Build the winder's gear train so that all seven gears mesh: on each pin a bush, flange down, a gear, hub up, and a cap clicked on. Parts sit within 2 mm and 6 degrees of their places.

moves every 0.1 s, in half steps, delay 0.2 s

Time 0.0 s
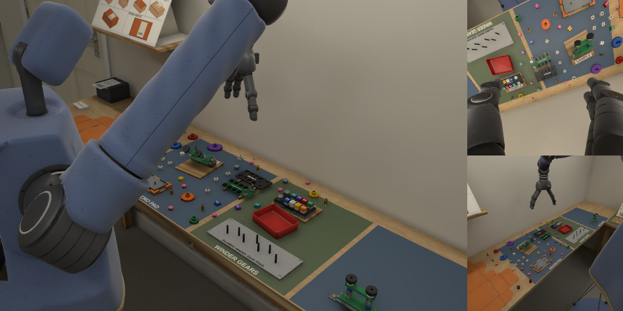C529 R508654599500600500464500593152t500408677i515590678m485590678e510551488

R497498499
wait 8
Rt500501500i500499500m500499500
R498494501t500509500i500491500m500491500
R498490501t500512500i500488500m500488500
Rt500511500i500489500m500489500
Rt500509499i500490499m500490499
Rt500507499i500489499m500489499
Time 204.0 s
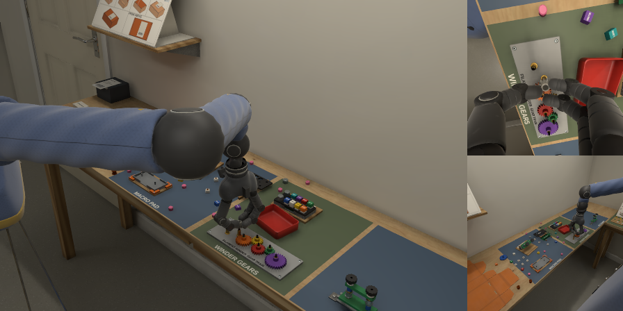C529 R507718529507600502585492552004t500484658i515514661m485506660e480598427

R496508502
R498508501
R497510499
R497512499
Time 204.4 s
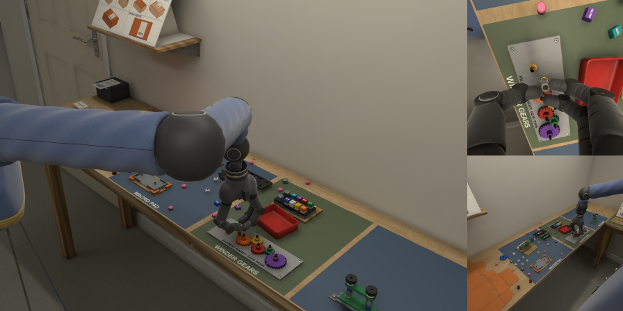C529 R507721529507600502585492552004t500484658i515514661m485506660e481600427

R498512501
R496508502
R496502502
hold
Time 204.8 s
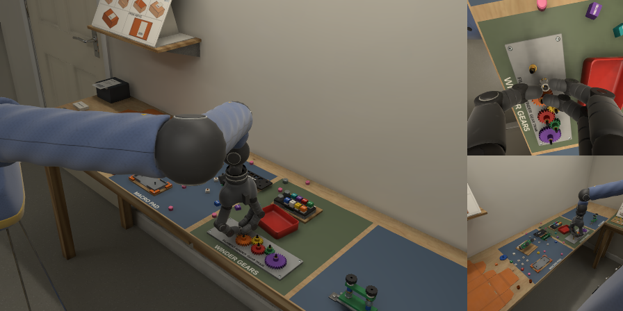C529 R507724529507600502585493552004t500484658i515514661m485506659e481601427

hold
hold
R498500501500496500500
R498500501500482500500e499500498
R498500501500476500500t500501500i500497498m500502503
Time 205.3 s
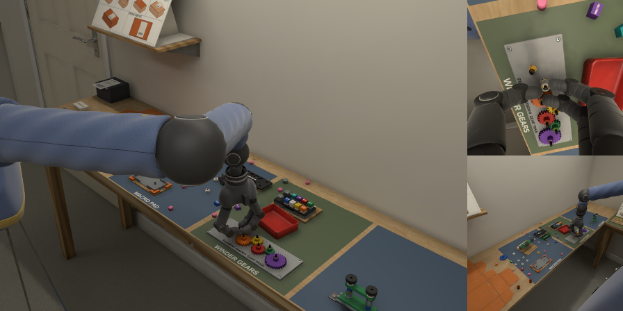C529 R507724529507600502585492553003t500484658i515514661m485505658e481601427

R497500499500512500500
R496502500502550499500e503510505
R496500500
R496500500500504500500
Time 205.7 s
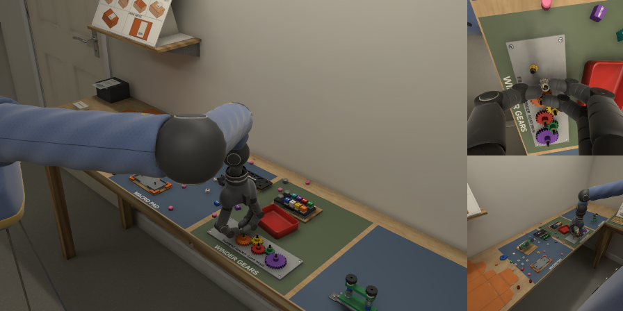C529 R507724529508600502588492546004t500484659i515514660m485506658e481601428

R497500499500484500500
R497500499500480500500
R497500499500486500500
hold
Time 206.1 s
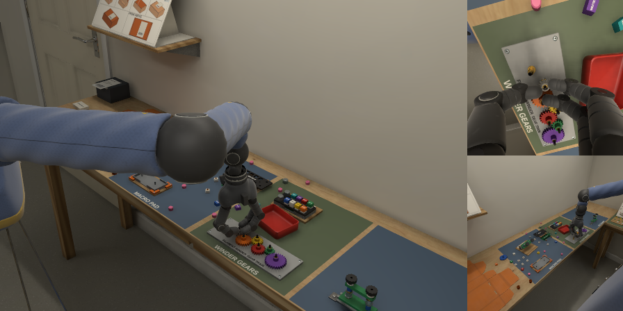C529 R507724529508600502586492551003t500484659i515514660m485505658e481601428

hold
Ri500498499m500502502
Rt500501500i500499500m500501501
Rt500499500i500501500m500501500
Rt500497500i500502500m500502500
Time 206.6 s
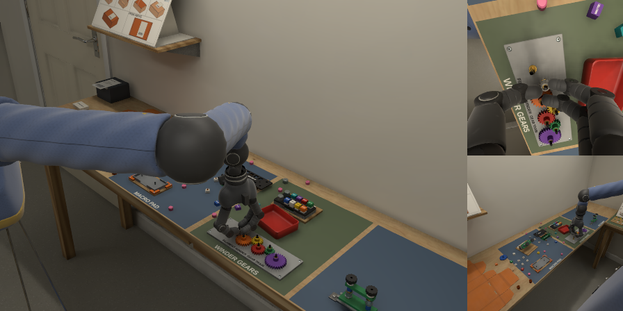C529 R507724529508600502585492552003t500484659i515514660m485505658e481601428

Rt500496500i500504500m500504501
Rt500495500i500505500m500505501
Rt500498500i500502500m500506501
hold
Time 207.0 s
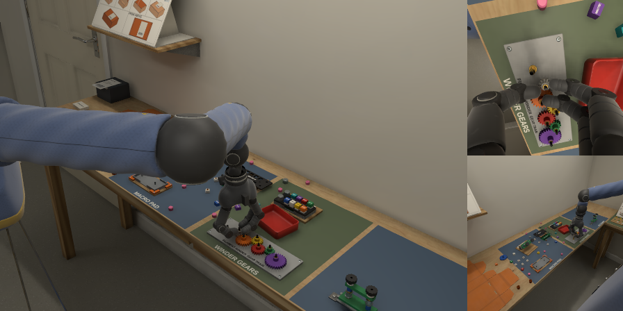C529 R507724529508600502585492552009t500480659i515517660m485506657e481601428

Rm500505502
hold
hold
hold
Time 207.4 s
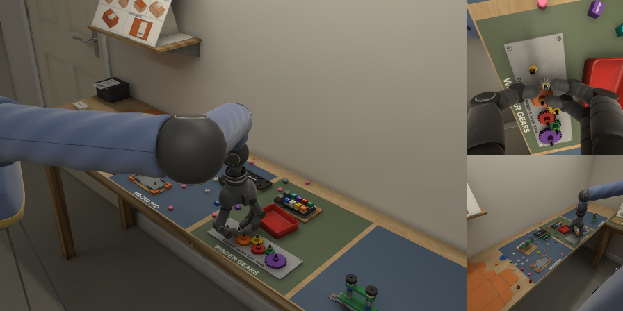C529 R507724529508600502585492552013t500479659i515518660m485511658e481601427

R498494501t500501500m500505501
R498476501
R496454504t500499500i500502500m500506501
R491434513504500503500e493472495
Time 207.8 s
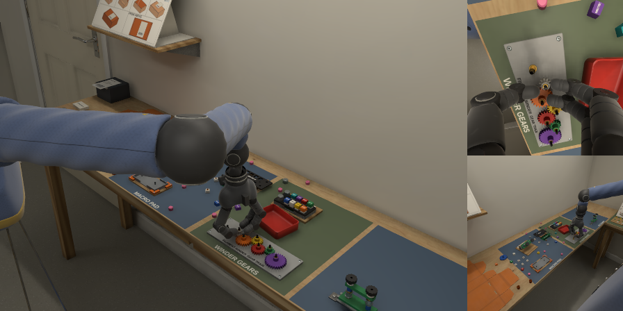C529 R507723529508600502585492552014t500480659i515518660m485516660e481600427

R483426529504500504500
R467434563507500505500
R450452597508496507500e518484554
R442468612506484508500e524486575
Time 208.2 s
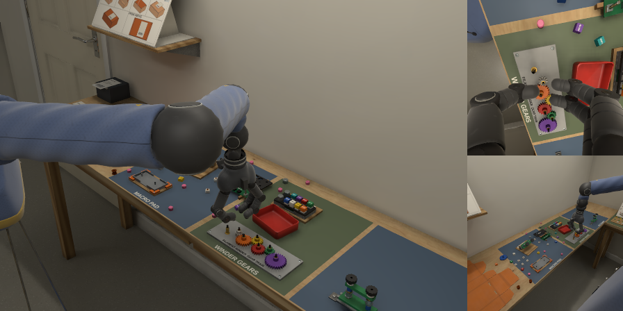C529 R503709535506600506585492552018t500479659i515520660m485519660e480594428

R441472614506468504500e522486581
R441476614507446501500e521488581
R440478613508428498500e518486585
R441480614507416496500e516486590
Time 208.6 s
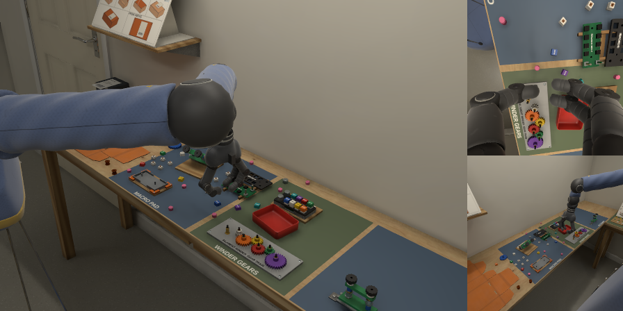C529 R491703559501599511571492570018t500479659i515520660m485519660e485590446

R441484614508412494500e512486592
R440484617510410493500e509486594
R442484616511408490500e505486596
R442486616513406489500e501486596
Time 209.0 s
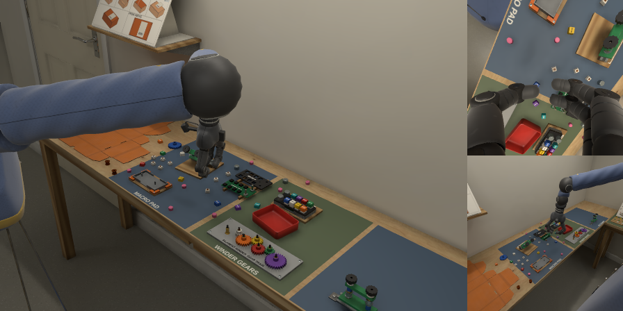C529 R478700587496599515508485599018t500479659i515520660m485519660e488586467

R442486616513406489500e497486597
R442488616512408487500e494486599
R444488617513410487500e489486599
R444490617515412486500e485488599
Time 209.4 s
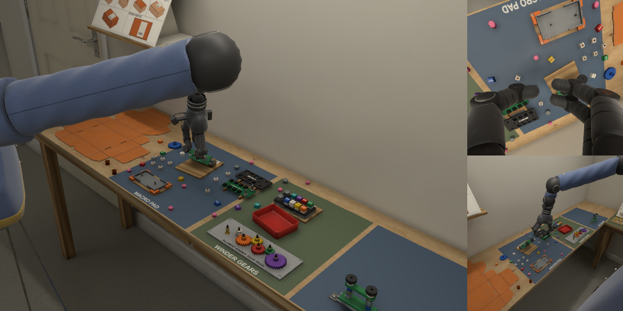C529 R467698608493598519450480584018t500479659i515520660m485519660e487581489

R445490619515414486500e480488599
R445494619515418486500e477492601
R448494620516426487500e472494601
R451496621513448491500e472502597
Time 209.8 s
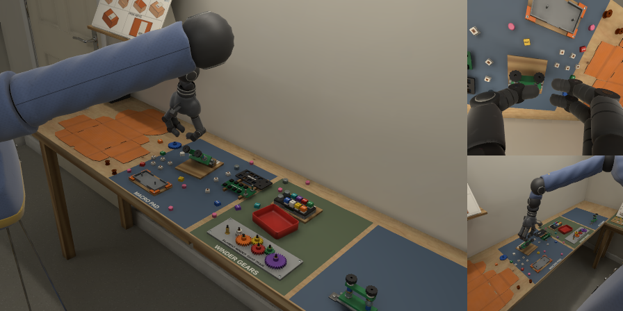C529 R456697633489597522408482535019t500479659i515520660m485519660e483578512

R454498619512472496500e471514595
R461504623509488500500e469526598
R469514616e467536599
R482548585e478554578
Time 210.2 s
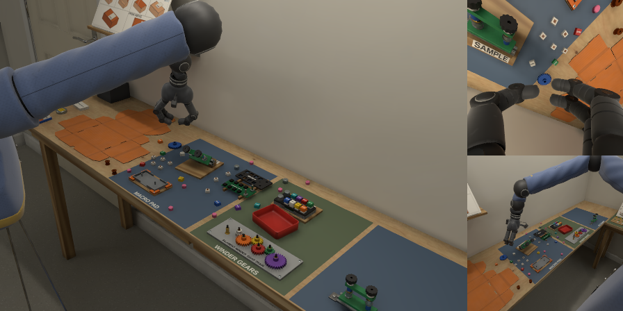C529 R446697659486595526402483508019t500479659i515520660m485519660e476578534

R497582548e492564551
R505596515e503570528
R503588501e507566514
R503572496e506552508
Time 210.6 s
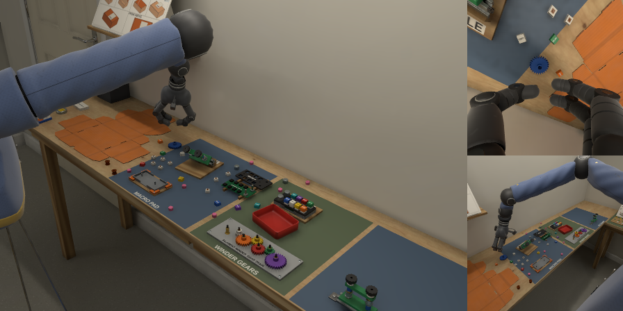C529 R444711672485595526402483508019t500479659i515520660m485519660e472589547

R499552498
R497528499
hold
hold
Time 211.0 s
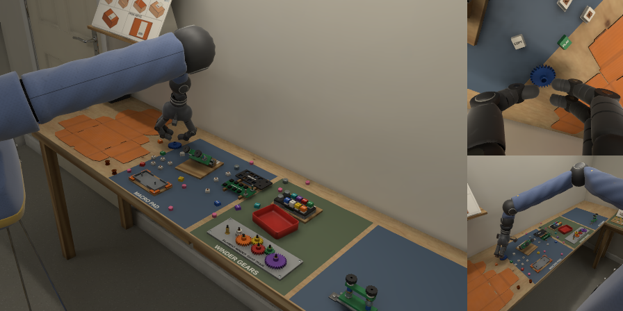C529 R445723672486595527402483508019t500479659i515520660m485519660e473597548

hold
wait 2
R500500500
hold
hold
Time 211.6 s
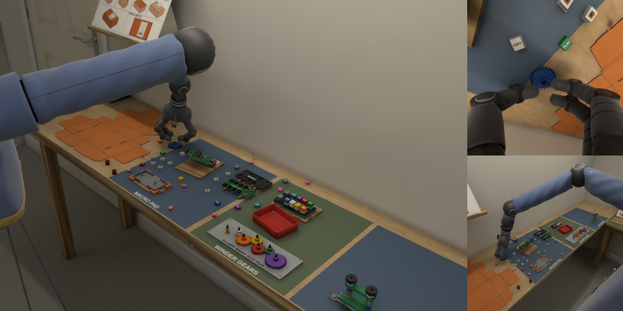C529 R445723672486595527402483508019t500479659i515520660m485519660e473597548

R497498499
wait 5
R497506504500498500500t500503499i500499500m500499500
R496514504t500504498i500498499m500498499
R497518504t500506500i500495500m500495500
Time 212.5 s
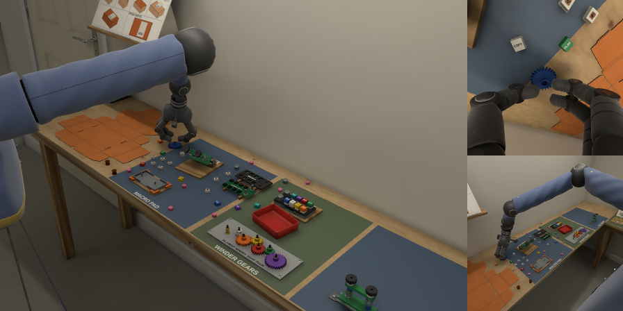C529 R445724672486595527402483508018t500479659i515520660m485519660e473598548

R496514502i500495500m500495500
R498508501i500495500m500495500
Rt500503500i500495500m500495500
Rt500498500i500501500m500495500
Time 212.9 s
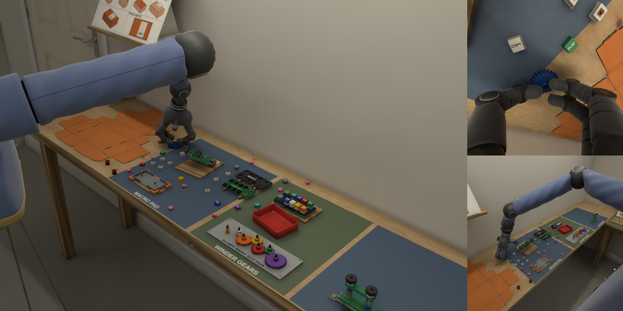C529 R445727672485595527402483507008t500484659i515515660m485514660e473600549

Ri500501500m500495500
Rt500500499i500499499m500498500
Rt500503499i500497499m500500499
hold
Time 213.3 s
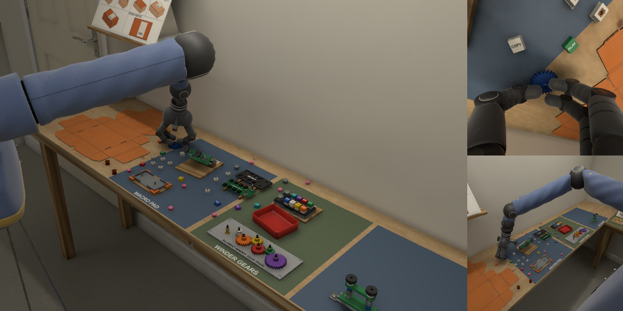C529 R445727672485595527402483508006t500483659i515515660m485509660e473600549

R496496500
R496488500
R498480501
R498482501
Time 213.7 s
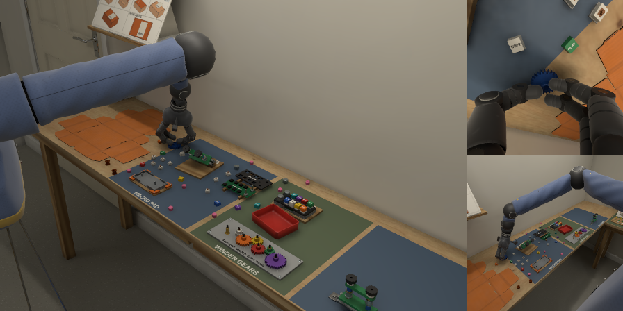C529 R445726672485595527402483508005t500485659i515515660m485510659e473600549

hold
hold
hold
R498478501
R498454501
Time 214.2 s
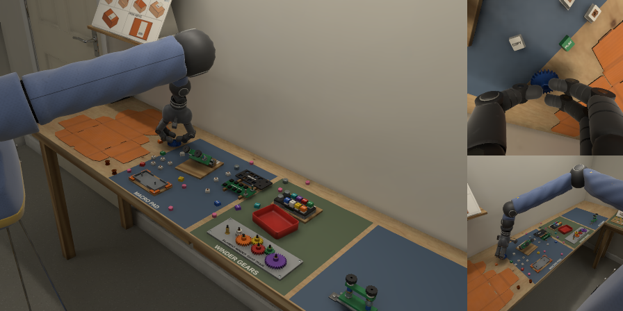C529 R445724672485595527402483508005t500485659i515515660m485510659e473599549

R498428501e496458493
R498414496500498500500e495446489
R504404482498494501500e499438476
R514410462498488501500e506440459
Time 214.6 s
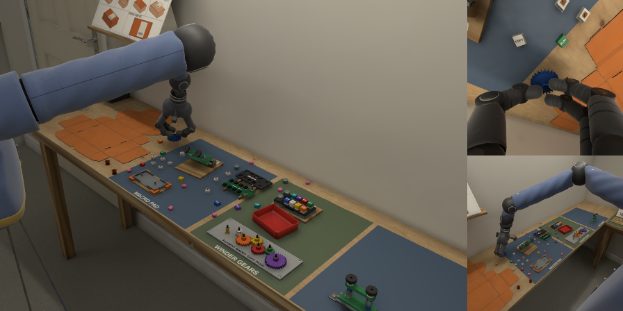C529 R445714672486595527402483507005t500485659i515515660m485510659e473590546

R527434428498484501500e519450435
R538462401498484501500e529466414
R543480385498484501500i500497499e532476403
R545486384498484501500t500503498e530482403
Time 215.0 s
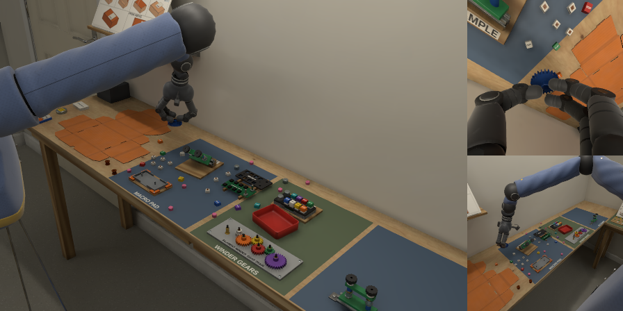C529 R450697658483595525401483498005t500485659i515515660m485510659e476578532

R541490386496486502500m500499500e526486404
R541492386496488502500e521482403
R543494385497488499500
R542494383498486501500
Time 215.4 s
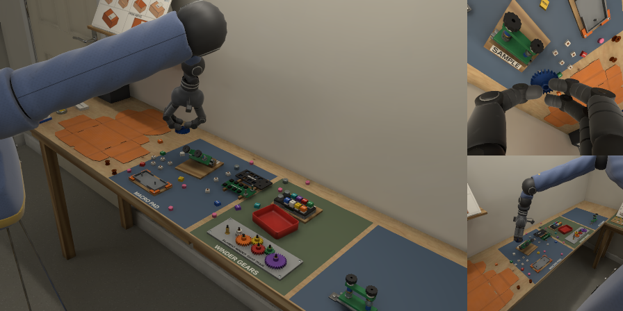C529 R458695636480595523402483489005t500485659i515515660m485510659e482573510

R542496383498486501500
R543498385498488501500e506492405
R541500386496488502500e500486411
R541500386496488502500e497488410
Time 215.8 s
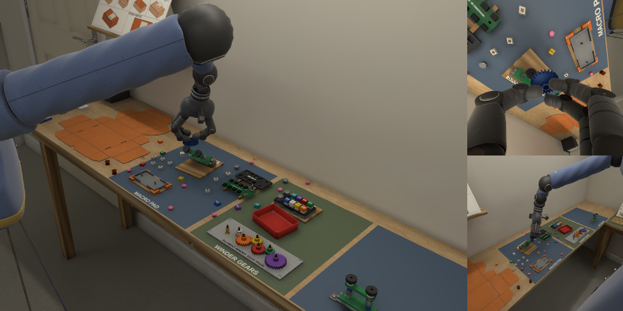C529 R468695611478595521404483480005t500485659i515515660m485509659e484571488

R541500386498488501500e496494406
R544500386498488501500e493496410
R543502385497488499500e490498413
R541506386497488499500
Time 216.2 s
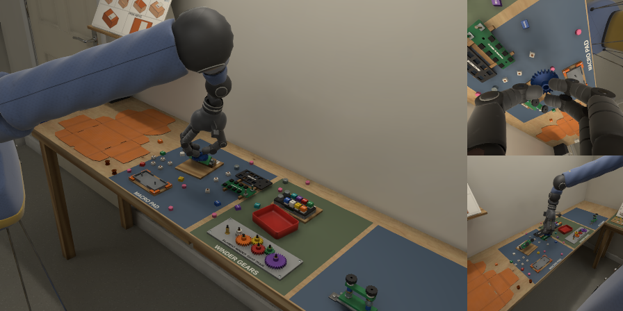C529 R478695584475595518406481471005t500485659i515515660m485509659e483569467

R541506386498486501500e495528409
R541508386498486501500e495538409
R541514386498486501500e495550409
R540516388500486500500
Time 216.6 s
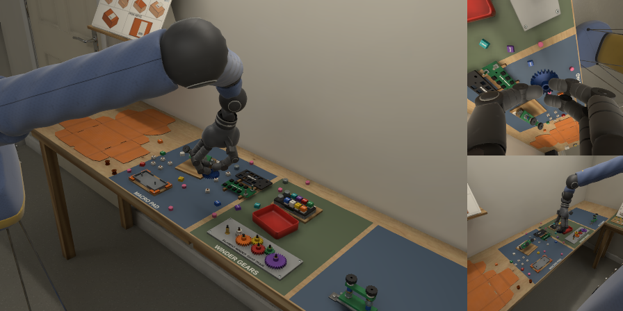C529 R487697559473595516409481462005t500485659i515515660m485509659e481573447

R539528395502484499500e488546423
R535540409501482497500e493552441
R519558444501486497500
R506566481
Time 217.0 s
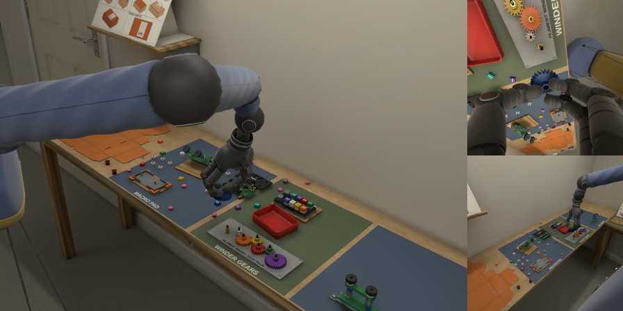C529 R495702539472595515414482453005t500485659i515515660m485509659e478582429

R498562501
R497546504
R496522500
hold
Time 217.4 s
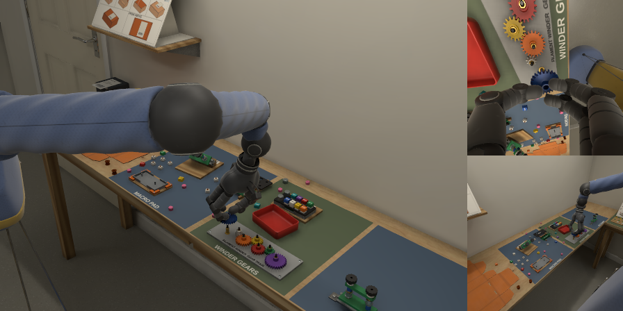C529 R497715534472595514416483449005t500485659i515515660m485509659e480590430

hold
hold
R499498503
hold
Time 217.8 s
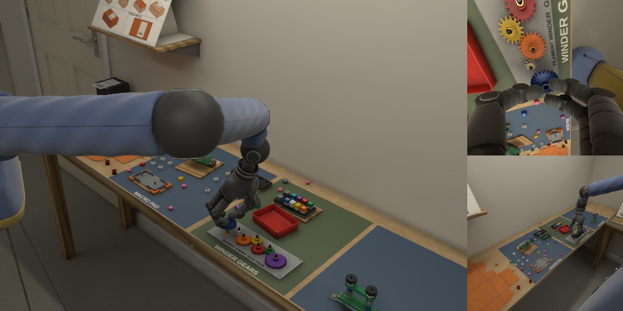C529 R497717534472595514416483449005t500485659i515515660m485509659e480590429

hold
hold
hold
hold
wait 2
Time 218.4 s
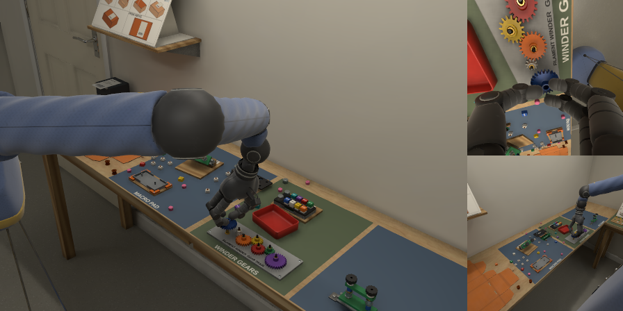C529 R497717534472595514416483449005t500485659i515515660m485509659e480590429

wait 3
R496498502
R496504502
R496510502
R496512502
R496508502
R498508501
